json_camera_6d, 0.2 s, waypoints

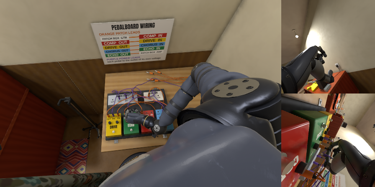R -69 96 742, -33 -56 76, -94 29 -19, 0, tips 18 35 107, 23 54 109, 7 45 63, -10 44 55, -22 42 50. L -507 38 333, -51 -33 80, 30 80 52, 33, tips 15 -13 110, 15 -80 110, 7 -43 74, -10 -40 66, -21 -39 60. Base. Head -36 58. Camera 789, 0 -53 -85
{"right": {"position": [-0.069, 0.096, 0.742], "rotation": [0.111, 0.773, 0.625, -0.937, 0.291, -0.194], "gripper": 0.000, "thumb": [0.018, 0.035, 0.107], "index": [0.023, 0.054, 0.109], "middle": [0.007, 0.045, 0.063], "ring": [-0.010, 0.044, 0.055], "little": [-0.022, 0.042, 0.050]}, "left": {"position": [-0.507, 0.038, 0.333], "rotation": [0.809, -0.500, 0.310, 0.295, 0.801, 0.520], "gripper": 0.033, "thumb": [0.015, -0.013, 0.110], "index": [0.015, -0.080, 0.110], "middle": [0.007, -0.043, 0.074], "ring": [-0.010, -0.040, 0.066], "little": [-0.021, -0.039, 0.060]}, "base": [0.000, 0.000, 0.000], "head": [-0.630, 1.015]}

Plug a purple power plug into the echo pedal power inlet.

{"right": {"position": [-0.072, 0.103, 0.753], "rotation": [0.110, 0.773, 0.625, -0.936, 0.292, -0.195], "gripper": 0.000, "thumb": [0.020, 0.047, 0.101], "index": [0.021, 0.044, 0.102], "middle": [0.006, 0.045, 0.062], "ring": [-0.010, 0.044, 0.055], "little": [-0.022, 0.042, 0.051]}, "left": {"position": [-0.507, 0.038, 0.333], "rotation": [0.809, -0.500, 0.310, 0.295, 0.801, 0.520], "gripper": 0.034, "thumb": [0.015, -0.013, 0.110], "index": [0.015, -0.081, 0.110], "middle": [0.007, -0.043, 0.074], "ring": [-0.010, -0.040, 0.066], "little": [-0.021, -0.039, 0.060]}, "base": [0.000, 0.000, 0.000], "head": [-0.628, 1.014]}
